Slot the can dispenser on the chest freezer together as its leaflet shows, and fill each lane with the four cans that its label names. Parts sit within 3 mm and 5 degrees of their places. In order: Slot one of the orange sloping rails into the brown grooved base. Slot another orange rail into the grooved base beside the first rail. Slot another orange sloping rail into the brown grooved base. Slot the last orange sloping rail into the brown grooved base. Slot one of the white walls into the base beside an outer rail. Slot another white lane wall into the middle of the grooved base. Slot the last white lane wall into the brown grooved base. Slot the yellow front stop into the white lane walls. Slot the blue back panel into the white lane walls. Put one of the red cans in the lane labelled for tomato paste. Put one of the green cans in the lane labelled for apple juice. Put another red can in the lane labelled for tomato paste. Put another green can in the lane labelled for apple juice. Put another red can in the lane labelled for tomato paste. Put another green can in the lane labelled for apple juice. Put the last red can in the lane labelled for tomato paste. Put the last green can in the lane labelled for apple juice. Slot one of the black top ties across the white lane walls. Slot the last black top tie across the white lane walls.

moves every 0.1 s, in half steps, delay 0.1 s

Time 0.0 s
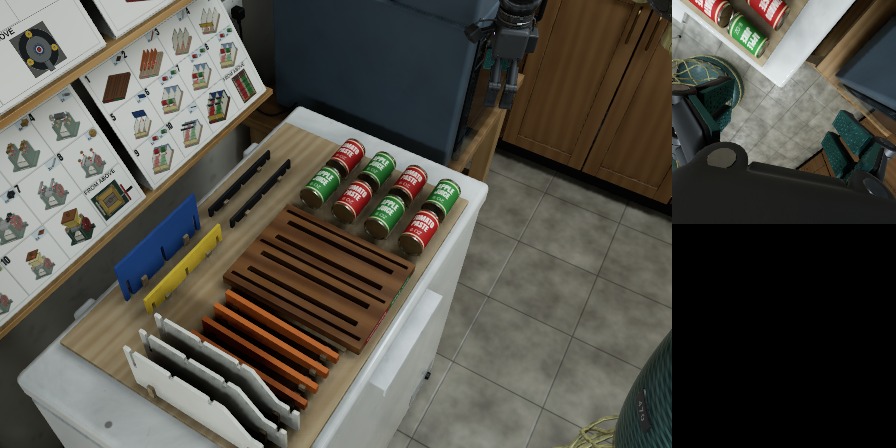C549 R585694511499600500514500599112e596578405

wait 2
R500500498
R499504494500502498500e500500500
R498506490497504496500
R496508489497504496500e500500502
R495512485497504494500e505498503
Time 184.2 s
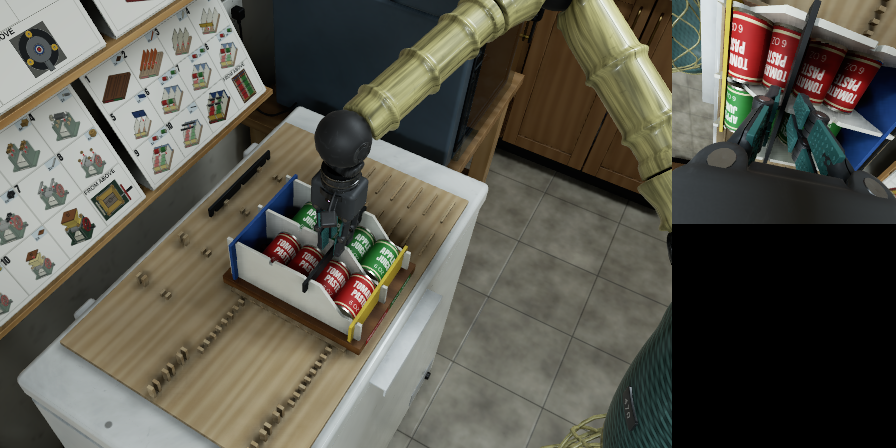C549 R508719435499600500414499552020e599634508

R476466535e510504508
R461486563e506514511
R450500579e500518510
R445504586e495520507
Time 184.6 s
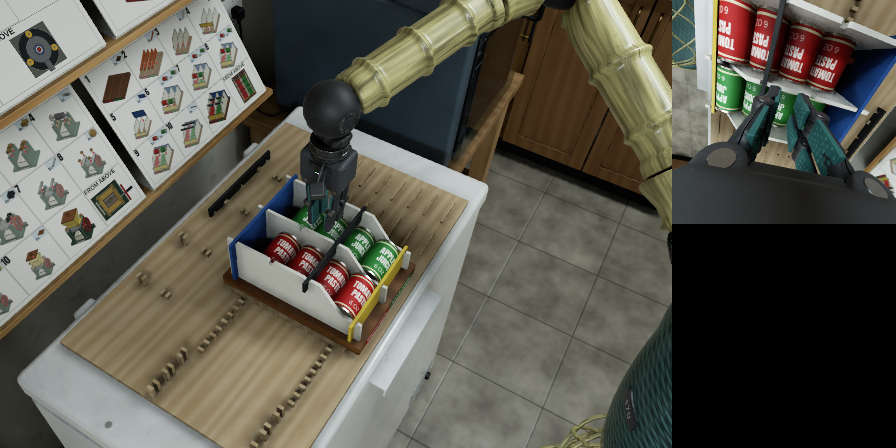C549 R502713445499600500414499552020e602634510

R444504588e493518505
R442504591e488518502
R444506590e484518501
R444508588502500500500e479518498
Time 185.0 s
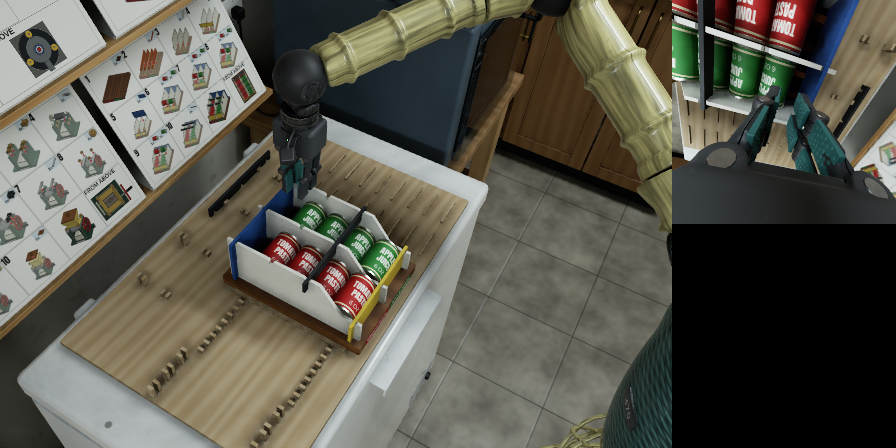C549 R491714462499600499414500552020e600638511

R442508589e475518495
R443516586e472520493
R448534581e468526494
R452550579e464530493
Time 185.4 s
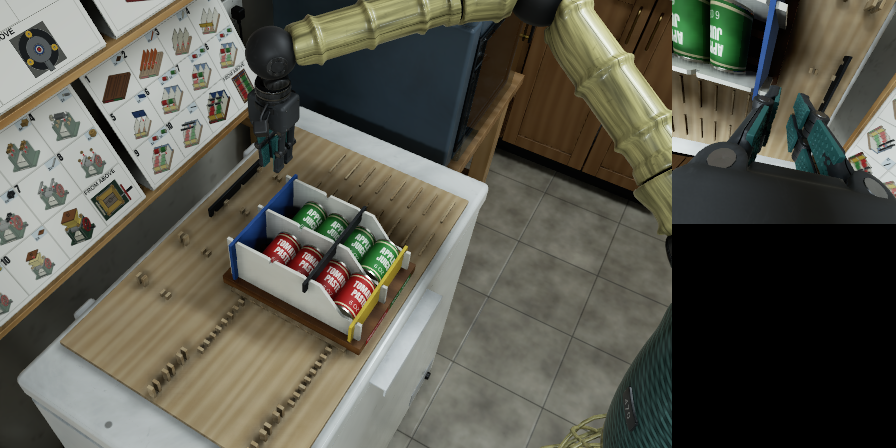C549 R477717484500600499414500552020e595642510

R453558574502500500500e462536491
R454558570
R459552561
R467542551
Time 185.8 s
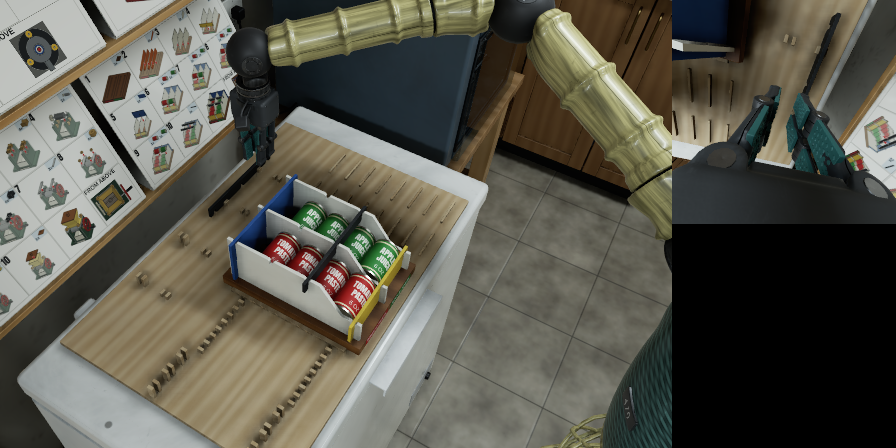C549 R467729500501600499414501552020e586650508

R476530535
R485518519
R493508507
hold
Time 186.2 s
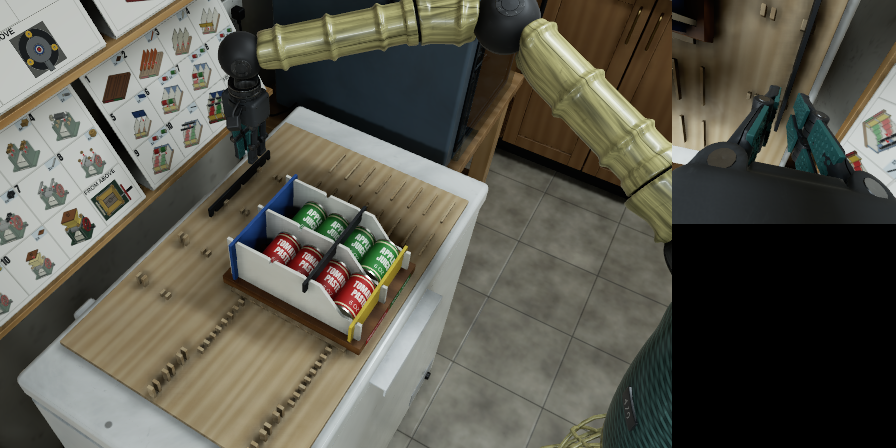C549 R463735507500600500414501552020e581655506

hold
hold
R491512485
R482528471
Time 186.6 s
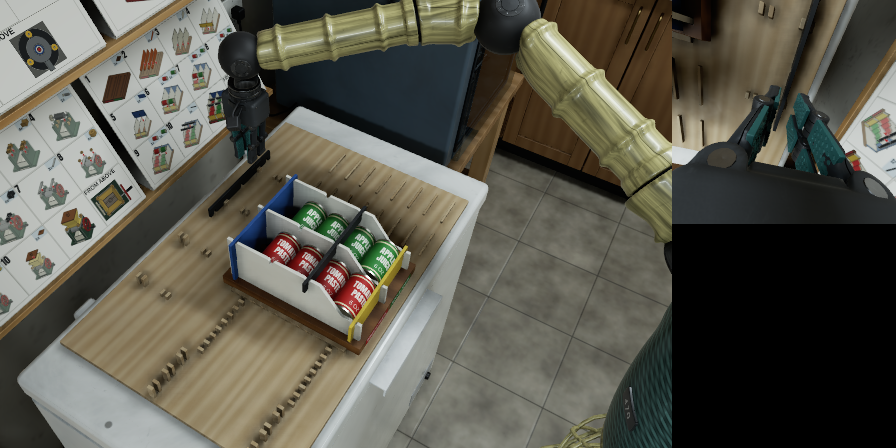C549 R463735507500600500414500552020e581655506

R474542460e470520483
R474550460e468526484
R485548474
R494540489
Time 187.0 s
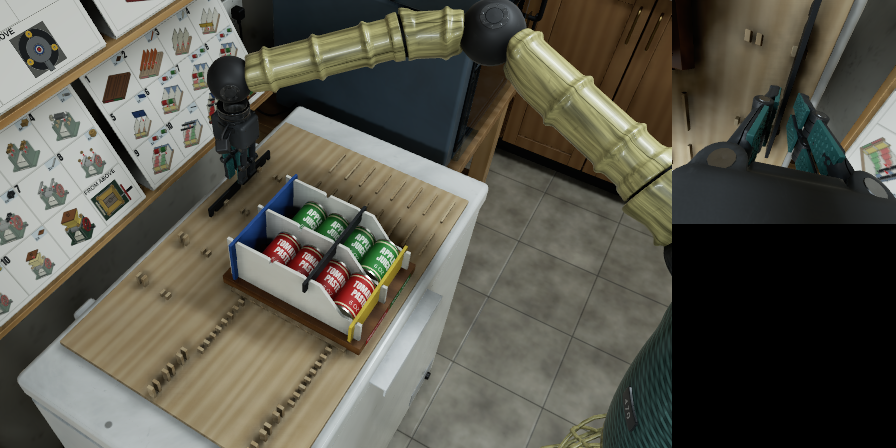C549 R458745500500600500414500552020e575658503

R499522496
R502510498
hold
hold
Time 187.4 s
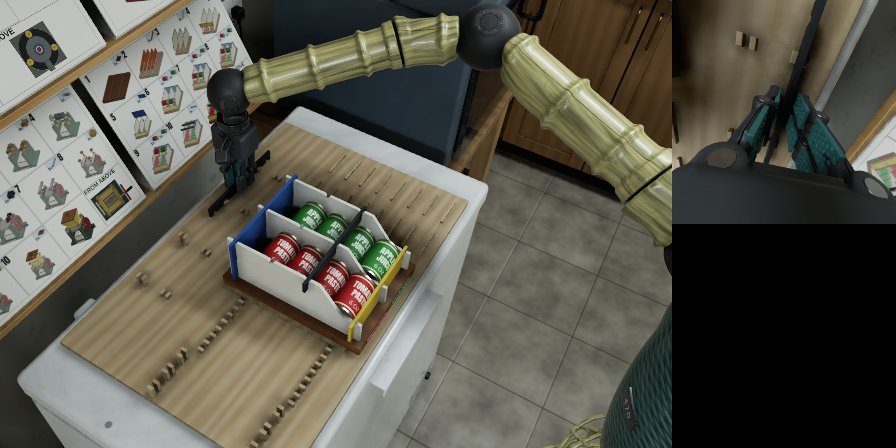C549 R457750499500600500414500552020e573661502

R500498500500500500480
hold
hold
hold
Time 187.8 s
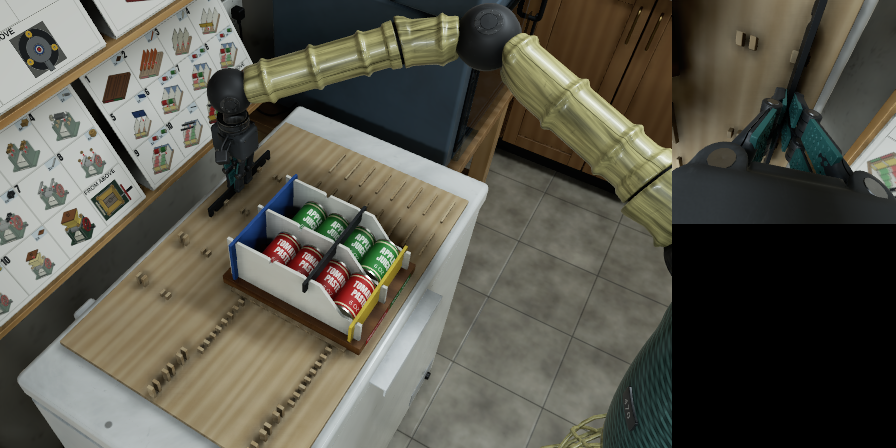C549 R457750499500600500414500552006e573661502

hold
hold
R500478498
R500456498
